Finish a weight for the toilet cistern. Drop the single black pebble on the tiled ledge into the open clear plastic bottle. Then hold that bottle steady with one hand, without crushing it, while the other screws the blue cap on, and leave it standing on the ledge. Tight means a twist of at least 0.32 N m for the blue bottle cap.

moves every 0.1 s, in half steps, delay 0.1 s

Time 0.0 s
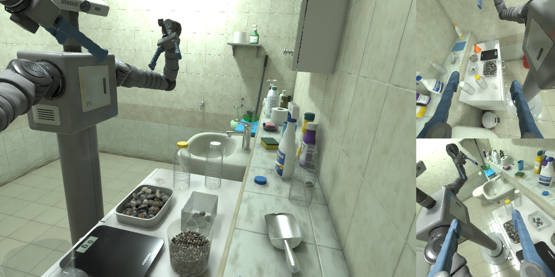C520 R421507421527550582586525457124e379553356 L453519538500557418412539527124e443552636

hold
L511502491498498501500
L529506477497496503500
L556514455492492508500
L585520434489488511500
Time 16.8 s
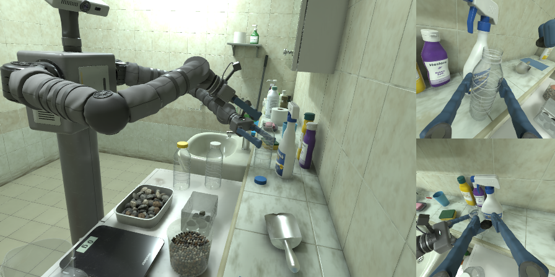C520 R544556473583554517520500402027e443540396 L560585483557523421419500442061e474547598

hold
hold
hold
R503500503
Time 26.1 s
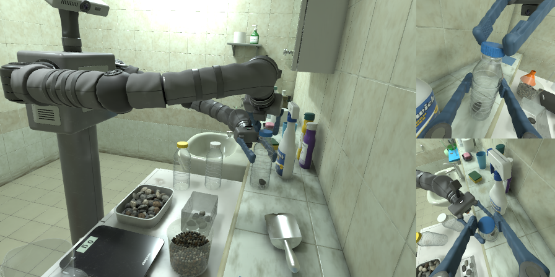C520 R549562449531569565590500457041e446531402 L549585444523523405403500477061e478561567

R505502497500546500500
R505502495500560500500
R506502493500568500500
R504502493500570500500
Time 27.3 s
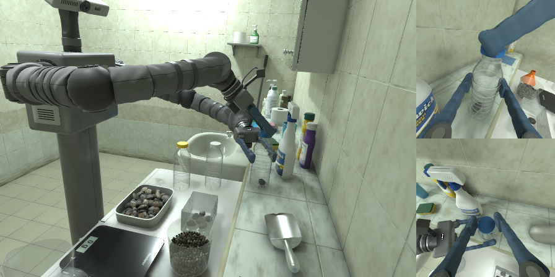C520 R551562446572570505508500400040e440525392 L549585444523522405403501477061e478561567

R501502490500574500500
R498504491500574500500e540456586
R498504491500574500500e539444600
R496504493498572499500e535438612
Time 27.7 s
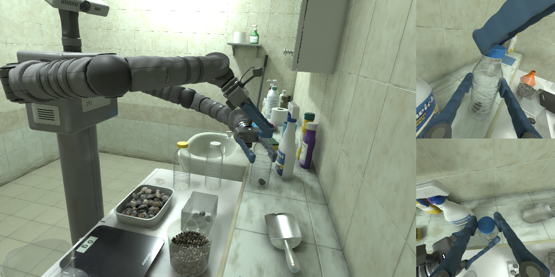C520 R551562445568570477468500405040e446517405 L549585444523522405403500476061e478561567

R496504493498564499500e528442609
R496504493498554499500e521456597
R498504493500536500500e513474566
R499504496500520500500
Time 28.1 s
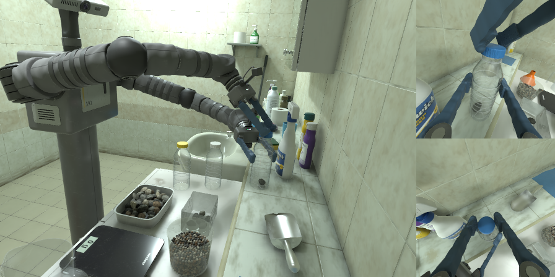C520 R550562444558570457441500419040e450511418 L549585444523522405403500477061e478561567

hold
hold
hold
hold
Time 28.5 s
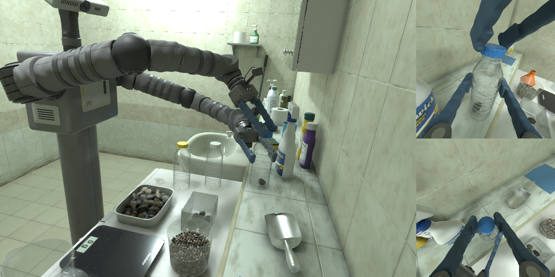C520 R550562444554569453434500425040e450509422 L549585443523522405403500477061e478561567

R501504498500500500514
hold
hold
hold
R500500500
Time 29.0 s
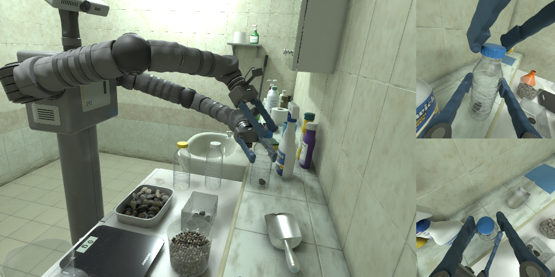C520 R550563444554569452434500425055e450509422 L549585444523522405403500477061e478561567

hold
R499498502500492500500
R501500502500474500500
R503500503500454500500
R503500505500432500500
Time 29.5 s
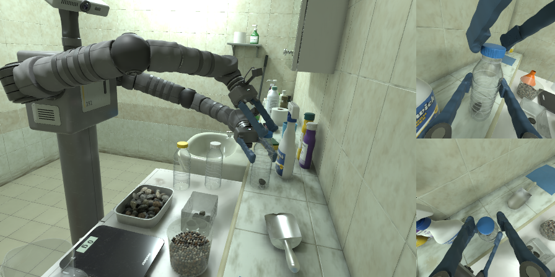C520 R550563444556569455437500422055e450509420 L549585444523522405403500476061e478561567

R504500507500418500500
R502500509500412500500
R501500511500408500500
R499498510502406501500
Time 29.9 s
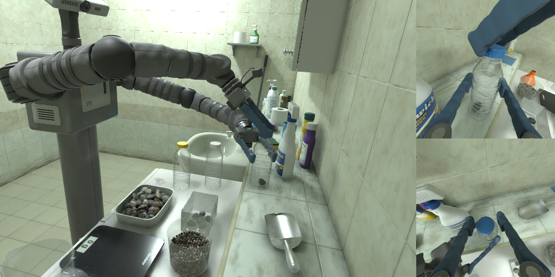C520 R551563445569570480473499404055e444512403 L549585444523522405403500476061e478561567

R499500510502406499500
R500498508502406499500
R500498506503408497500
R498496506503410497500
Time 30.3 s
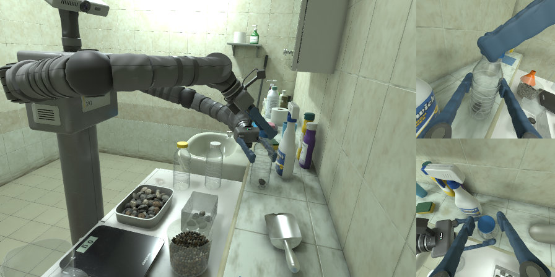C520 R551564447569571516524499403055e437520389 L549585444523522405403500476061e478561567

R498498506503410497500
R496498507502410499500
R495498509502414499500
R493496510503422497500
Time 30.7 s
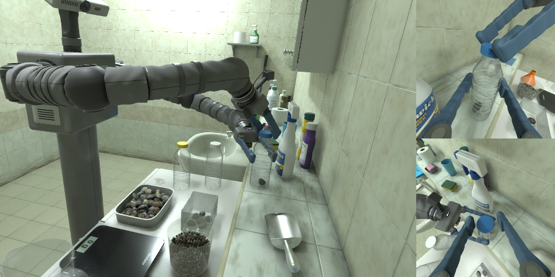C520 R550564447553571547567500425055e438527389 L549585444523522405403500476061e478561567

R493496509503438497478
R494496507
R497496503501480498500
hold
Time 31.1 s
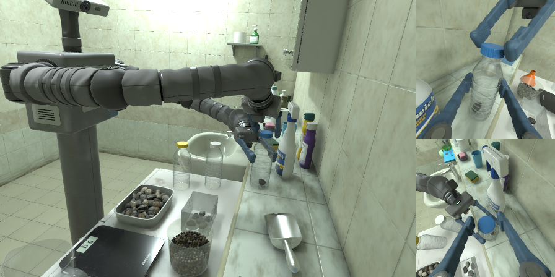C520 R550563448533569564589501454055e445528401 L549585444523522405403500477061e478561567

hold
hold
R500502500500506500500
R502502499500518500500
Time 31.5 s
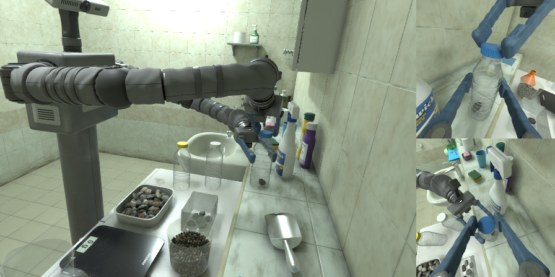C520 R549563449531569565590500457041e446527402 L549585444523522405403500476061e478561567

R503502497500534500500
R504502495500550500500
R504502493500562500500
R504502493500568500500
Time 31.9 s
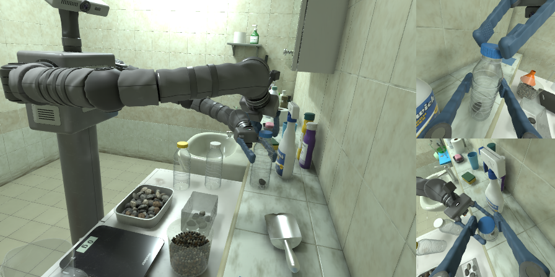C520 R550563449540570560583500444041e442528395 L549585444523522405403500477061e478561567

R504502493501570498500
R504502493501572498500
R504502493501572498500
R502502492500572500500
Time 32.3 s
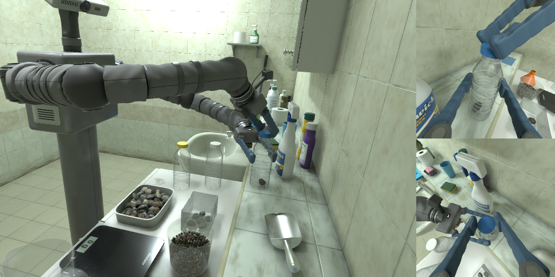C520 R551563447561570537551500414041e435523387 L549585444523522405403501477061e478562567

R502502492500572500500
R502502492500572500500
R502502492498572499500
R501502490498572499500
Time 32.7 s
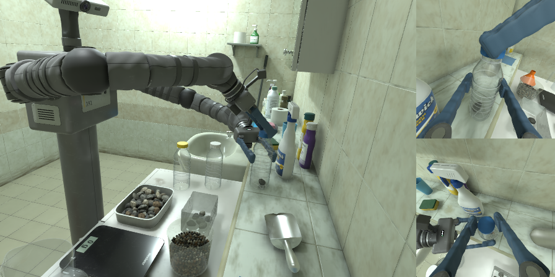C520 R551563447571570511514500401041e438515392 L549585444523522405403500477061e478561567

R501502490499572498500
R499502489499574498500
R499502489498574499500
R498502491498574499500
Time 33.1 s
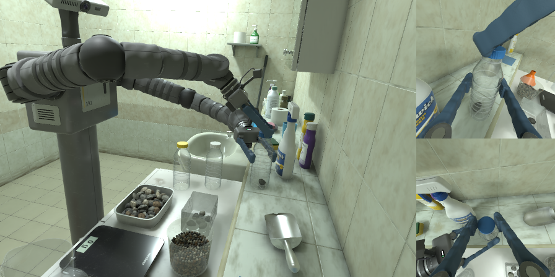C520 R551563445570570486480500402041e442511400 L549585444523522405403500476061e478561567

R498502491498570499500
R496502493498562499500
R495502495498550499514
hold
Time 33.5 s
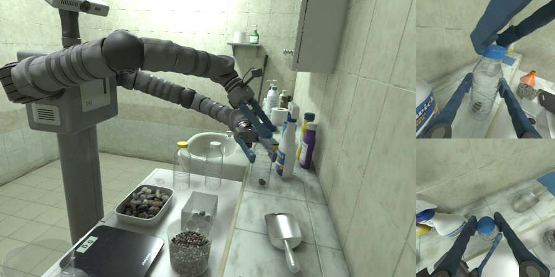C520 R550563444559569458442500419041e449508420 L549585443523522405403500476061e478561567

hold
R499502498500506500500
hold
hold
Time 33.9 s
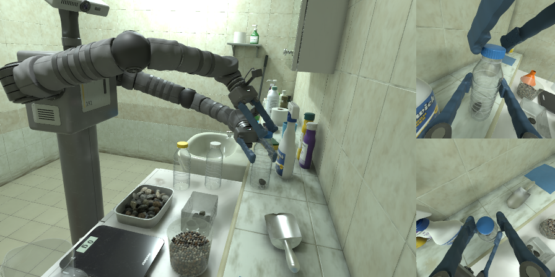C520 R550563444554569452434500425055e450508423 L549585444523522405403500476061e478561567

R501498502500494500500
R501498502500476500500
R503500503500456500500
R503500505500434500500
